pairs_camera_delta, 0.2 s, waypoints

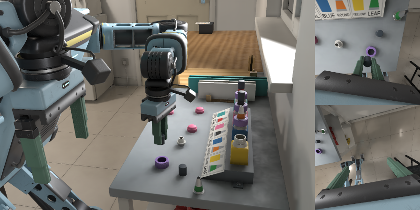R -142 68 466, 5 91 41, -23 41 -88, 110. L 9 91 859, 5 92 40, -50 37 -79, 21. Base. Camera 515, -5 -91 -41

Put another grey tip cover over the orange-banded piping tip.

R: position x=-1 y=+0 z=+1 | L: position x=+77 y=-54 z=-13 rotation rx=+0.1 ry=-5.3 rz=-2.1 grip=-10 | base forward=-1 left=+0 turn_left=+0.0
